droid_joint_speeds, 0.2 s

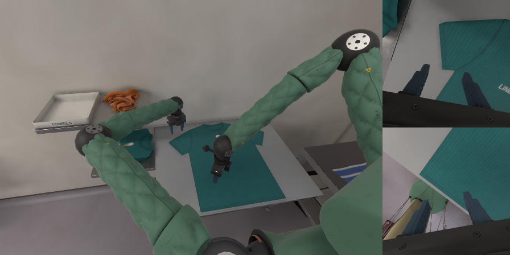R joints 129 1 -124 125 -68 45 46, 476 143 232, 0 0 -100, 84 -55 0, 61. L joints 100 46 -112 90 96 -75 -119, 864 323 176, 0 0 -100, 34 -94 0, 60. Torso joints 736. Base. Camera 22 332 966, 73 -9 -67, -11 -99 2

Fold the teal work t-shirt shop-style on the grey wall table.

[-0.01, -0.25, -0.16, 0.01, -0.11, -0.31, 0.85, 0.47, -0.13, -0.08, 0.03, -0.18, -0.02, 0.05, -0.27, 0.49, 0.000, 0.000, 0.000, 0.00]
